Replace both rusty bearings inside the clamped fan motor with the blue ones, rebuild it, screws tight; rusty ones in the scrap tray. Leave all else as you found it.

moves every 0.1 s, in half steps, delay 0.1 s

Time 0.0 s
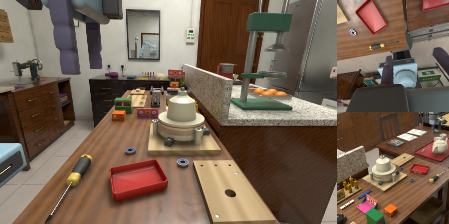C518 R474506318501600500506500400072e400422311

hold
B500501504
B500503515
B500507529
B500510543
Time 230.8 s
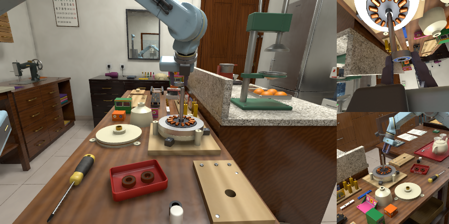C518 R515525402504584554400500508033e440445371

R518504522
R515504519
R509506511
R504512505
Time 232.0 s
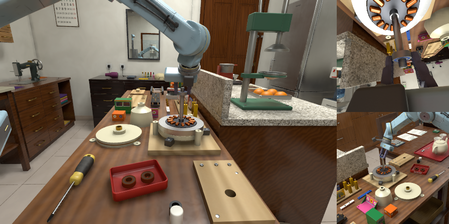C518 R519534407504584554400500508033e445453373

Re498502507
hold
hold
hold
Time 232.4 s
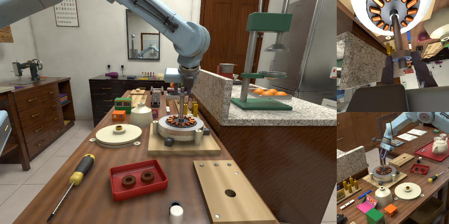C518 R519534407504584554400500508033e444453374

hold
hold
R500500500500500500510
R500500500500500500506
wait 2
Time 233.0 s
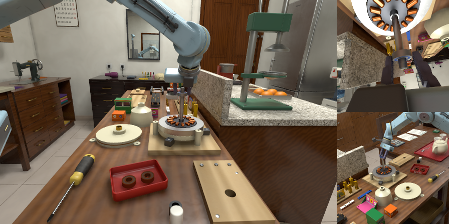C518 R519534407504584554400500508040e444453374

R500498500
R504488502
R505478503500500500485
R497482503
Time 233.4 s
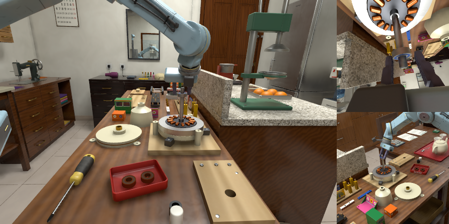C518 R519533407504584554400500508040e444453374

R488496502
R490518500
R496538501
R500550500
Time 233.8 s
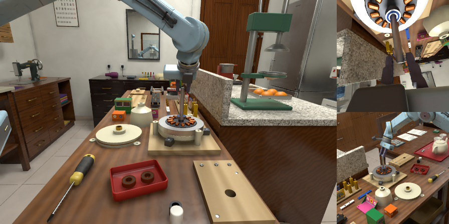C518 R518533407504584554400500508025e444453375

R500554500
R499556498
R500554500
R500554500
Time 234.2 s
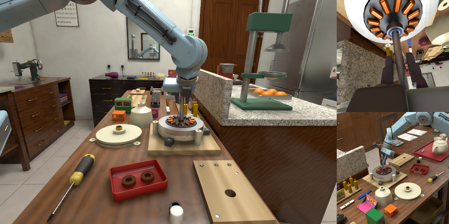C518 R518543407504584554400500508025e446457375

R500548500
R500538500
R500526500
R499524498
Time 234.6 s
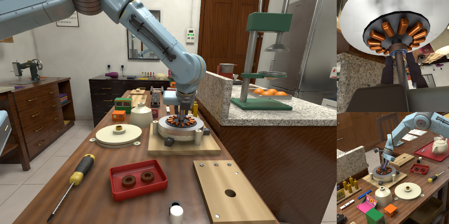C518 R518553407504584554400500508025e449463375

R499530498
R499532498
hold
R500532500
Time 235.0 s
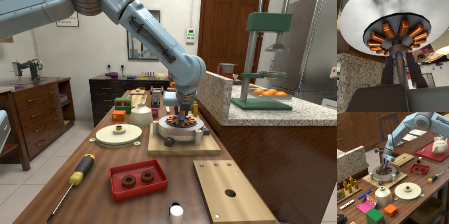C518 R518554407505583556400500508025e450464375

hold
hold
R500536503
R500542503
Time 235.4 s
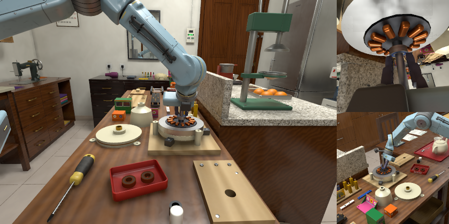C518 R518554407504583556400500508025e450464375

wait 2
R500546503
R500550503
R500552503
hold
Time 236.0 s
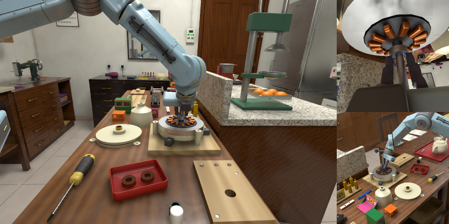C518 R518554407505583556400500508025e450464374

hold
R500538503
R498524501
R500510500
R500494497
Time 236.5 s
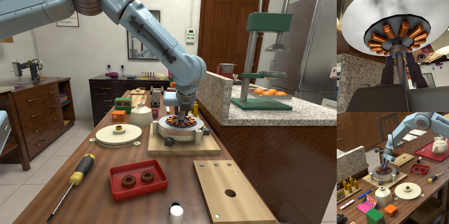C518 R518554407504583555400500508025e450463375

R498480488
R495466478499500498506
R479468468500498500500
R459478459500494500516
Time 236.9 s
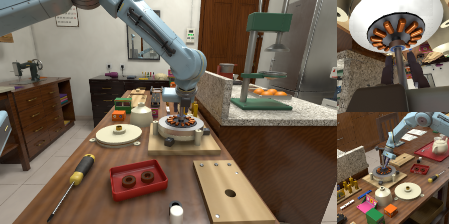C518 R516548402504584554400500507031e448458373

R429488454500488500500
R407496455500484500517
R394506468500480500500e469450487
R389518484498478501512e471462496
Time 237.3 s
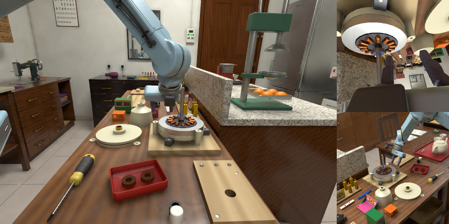C518 R501547394500584555400501498054e443448368

R386530503498478501500e476472502
R392536516500478500500
R399542531500478500500
R412546541500482503500
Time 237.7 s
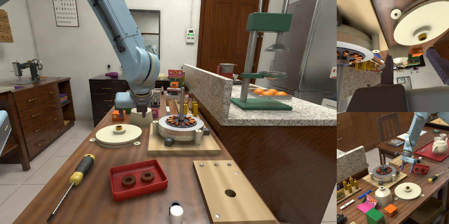C518 R477553395491584554402501482061e438441368

R435542540500488503500
R454536535498492501500
R476530525
R490526519500498500500
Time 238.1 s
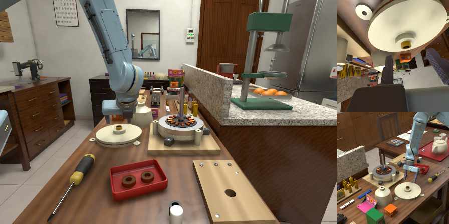C518 R464562404486584552404500474061e438445375

R499516511
hold
R500502500
hold
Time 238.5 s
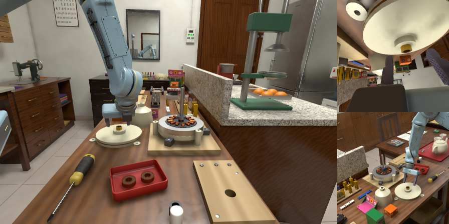C518 R463564405486584552404500473061e438446376

R498504501
R496520511
R494536521
R492538522
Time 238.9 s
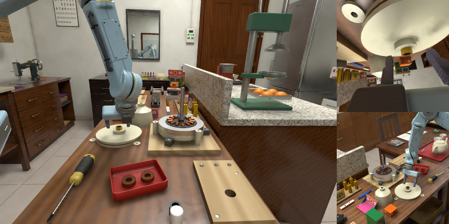C518 R463567407485584552404500473061e439448376

R491530518500500500491
R493518511
R494508502
hold
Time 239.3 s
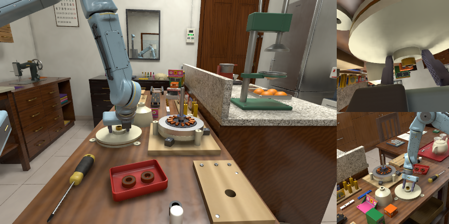C518 R461573410485584552404500473052e441453380

hold
hold
R500498500500500500460
R500498500500500500460
R500500500500500500460
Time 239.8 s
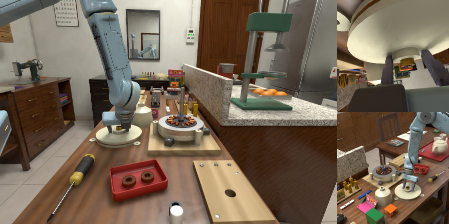C518 R461573410485584552404500473051e441453380

R500500500500500500490
R500500500500500500490
R500500500500500500490
hold
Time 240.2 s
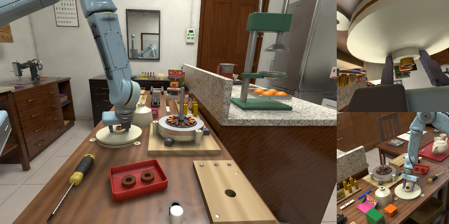C518 R461572410485584552404500473047e441453380

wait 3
R500482500
R502462499
R507444484500502500500
R519436466500504500500
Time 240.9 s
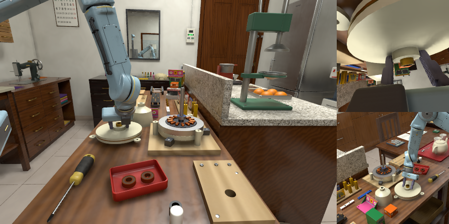C518 R462566409486584552403500474047e438447378

R531424452501508502500
R540418444501510502500
R549414442500512500500
R555414447500512500500
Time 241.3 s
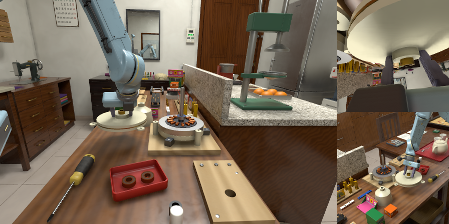C518 R468551399489584553402500479047e434439371

R562414452500514500500
R567418459500514500500
R574418468500514500500
R579420480500514500500
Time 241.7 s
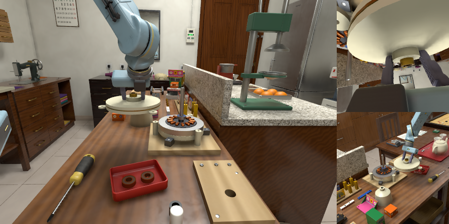C518 R482533389494584554401500490047e429431363

R586428497502514499500
R594434514502514499500
R593450532500514500500
R590460550500512500500
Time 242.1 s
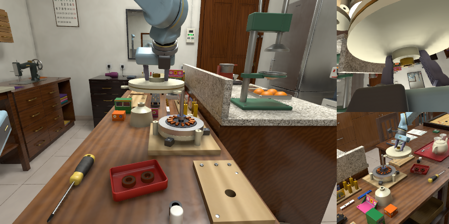C518 R504517390501584554400500501047e432433363

R580480564502510499500
R570496567502508499500
R550510558500506500500
R533518543500504500500
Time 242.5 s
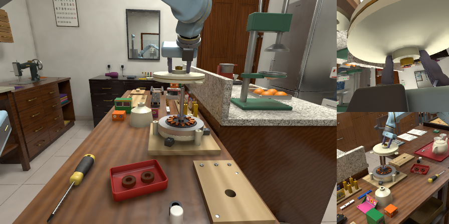C518 R518514402504584554400500507047e438442368

R516528523502502499500
R505534506
R499532498
R497526500
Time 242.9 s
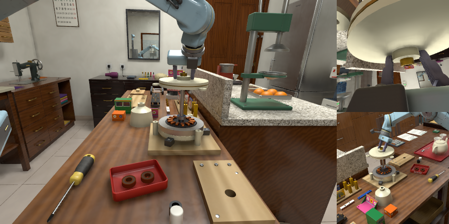C518 R521521406505584554400501509047e443449371

R497514500
R499504498
hold
R500498500
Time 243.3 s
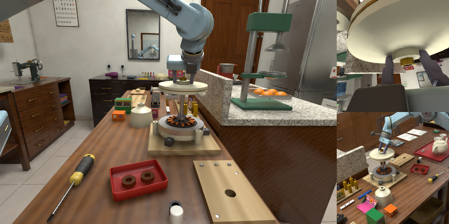C518 R521524406505584554400500509047e443449371

R500500500
R500506500
R501514502
R501518502501500502500
R500518500
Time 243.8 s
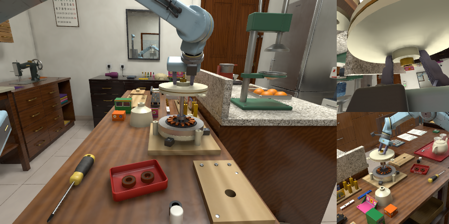C518 R521525406505584554400500509047e444450372

R499520498
R499522498
R499532498
R500540500
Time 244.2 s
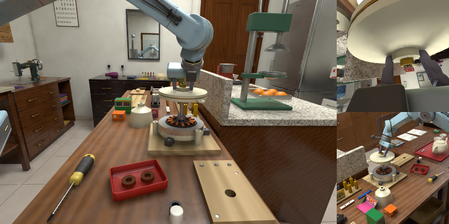C518 R521530406505584554400500509047e445453372

R500546500
R500550500e512528511
R500550500
R500548500
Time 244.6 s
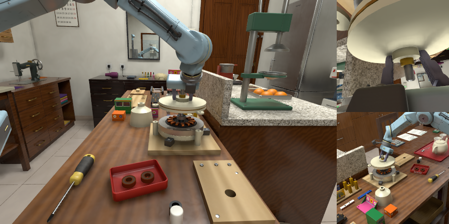C518 R521542407504584554400500509047e448459374

R502546499
R500540500
R500522500
hold
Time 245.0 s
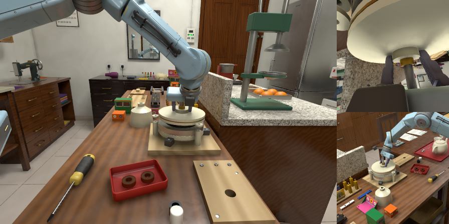C518 R521550407504584554400500508047e450463374

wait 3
R500498500
R500502500
R500506500500502500500
R502510499
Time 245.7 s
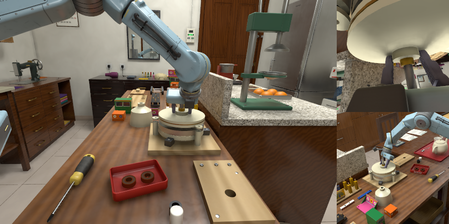C518 R521552406505584554400500509047e451464374

R500512500
R502516499
R502518499
hold
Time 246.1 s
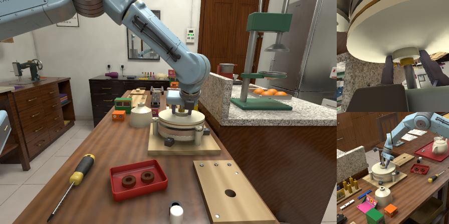C518 R521553407504583555400499510047e451465374

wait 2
R501500502
R501498502500502500500
R503500500
R503504500500502500500
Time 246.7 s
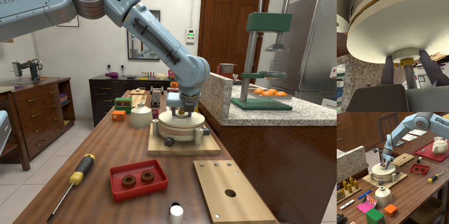C518 R521555406505584554400500510047e451465374

hold
hold
R500500500500500500500
hold
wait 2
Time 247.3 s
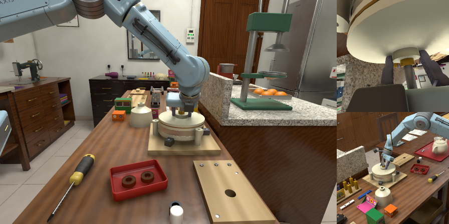C518 R521555406505584554401500510047e451465374

R500498500
hold
hold
hold
R500500500500500500510
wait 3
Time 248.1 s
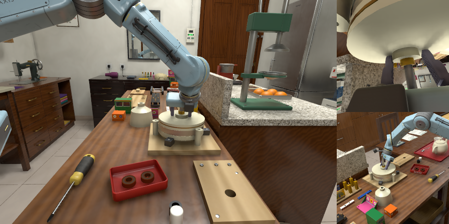C518 R521554406505584554400500510057e451465374

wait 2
R503502500
R506500498500502500500
R504492492
R501480486
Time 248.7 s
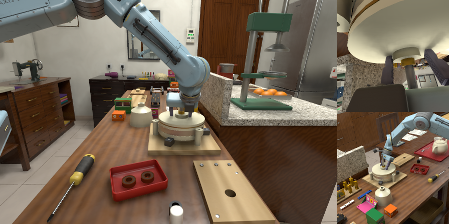C518 R522554406506584554401500511057e451465374

R499474483
R501474479500500500493
R512478467497506500500
R525484451493512501483
